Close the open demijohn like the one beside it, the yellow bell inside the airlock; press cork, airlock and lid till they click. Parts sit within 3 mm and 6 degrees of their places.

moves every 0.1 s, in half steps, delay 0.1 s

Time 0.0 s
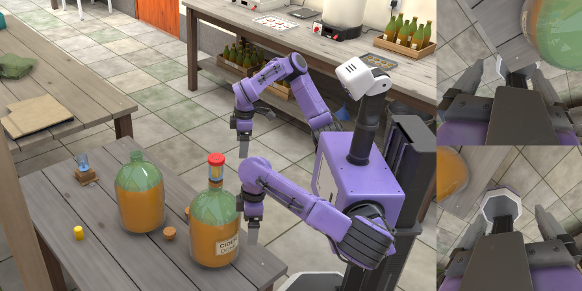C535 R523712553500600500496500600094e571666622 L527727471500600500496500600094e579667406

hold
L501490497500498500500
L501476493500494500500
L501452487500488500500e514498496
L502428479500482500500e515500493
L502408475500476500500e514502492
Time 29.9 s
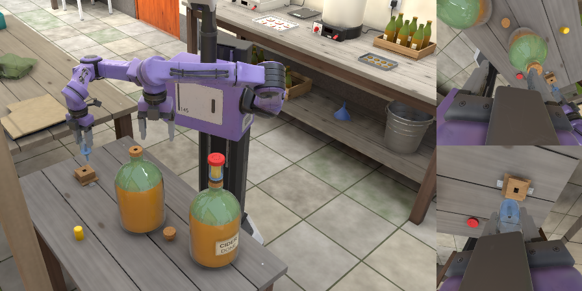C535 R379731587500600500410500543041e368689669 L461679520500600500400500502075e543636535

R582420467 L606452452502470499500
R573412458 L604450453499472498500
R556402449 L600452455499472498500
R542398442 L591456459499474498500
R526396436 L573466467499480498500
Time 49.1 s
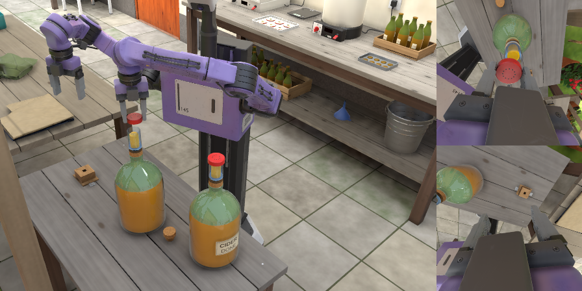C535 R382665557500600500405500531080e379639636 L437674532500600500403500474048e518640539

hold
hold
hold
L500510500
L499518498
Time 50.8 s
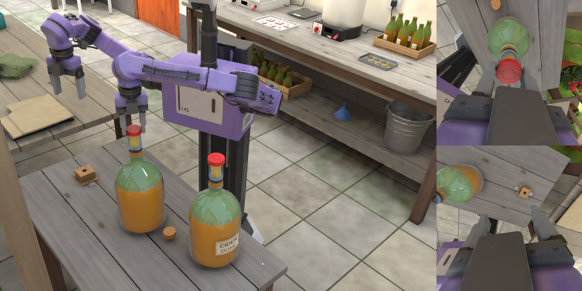C535 R382665557500600500405500531080e379639636 L436682531499600499404498474048e519644535

L500510500
L500502500
L500498500
L500496500
hold
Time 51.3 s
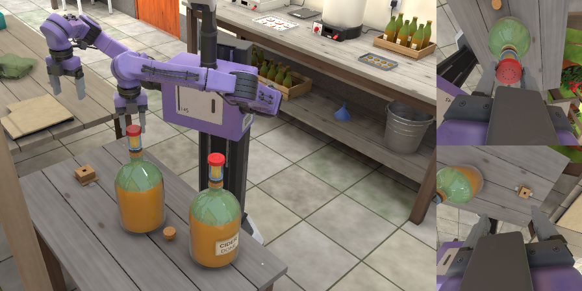C535 R382665557500600500405500531080e379639636 L436682531499600500404499474048e519644536

hold
L501496502500500500517
hold
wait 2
L500498500
L500484500
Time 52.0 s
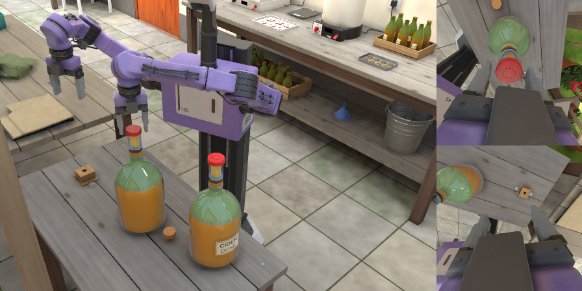C535 R382665557500600500405500531080e379639636 L436682531499600500404499474065e519643536

L503468497500500500503
L516454486
L533448470500500500506
L556448449
L572454430502500499505
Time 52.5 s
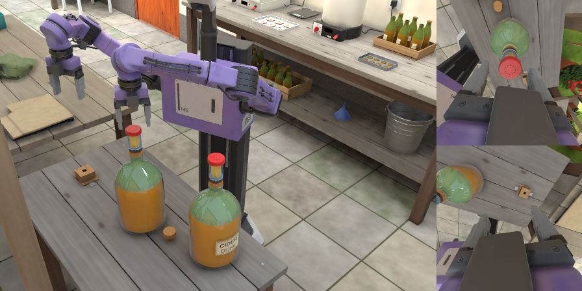C535 R382665557500600500405500531080e379639636 L440673528499600500404499474074e522639538

L580464424
L575472429
L559480445499500498500
L539486460
L521492479
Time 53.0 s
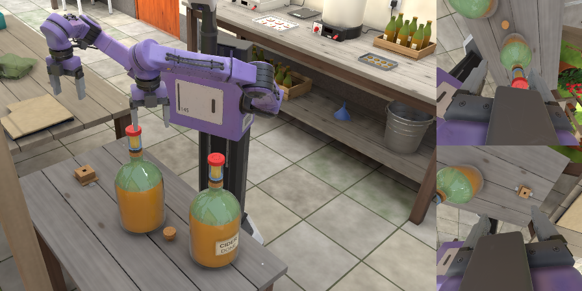C535 R382665557500600500405500531080e379639636 L455666512499600500403500474079e532637536

hold
hold
hold
hold
hold
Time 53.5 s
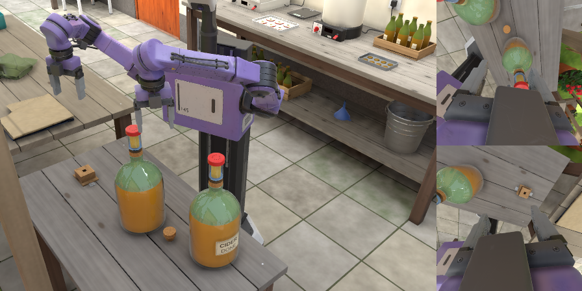C535 R382665557500600500405500531080e379639636 L457665510500600500403500474079e533637536

hold
hold
hold
hold
hold
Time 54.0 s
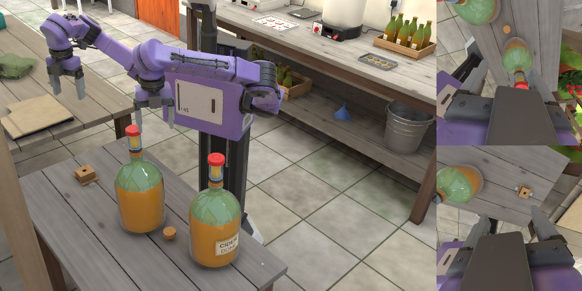C535 R382665557500600500405500531080e379639636 L457665511500600500403500474079e533636536

done
